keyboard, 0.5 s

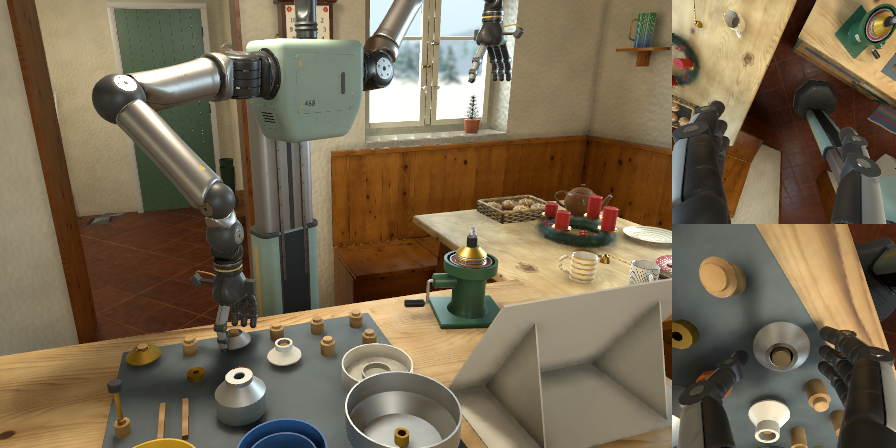R -237 563 948, 0 100 1, 24 -1 97, 82, tips 0 -52 145, 23 48 147, 0 49 147, -23 49 147. L 447 40 1484, 0 100 0, -77 0 -63, 126, tips 0 76 145, 23 -74 147, 0 -74 147, -23 -74 147. Base. Camera 607, -1 31 95, 100 2 0

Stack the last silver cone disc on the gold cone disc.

R> f11
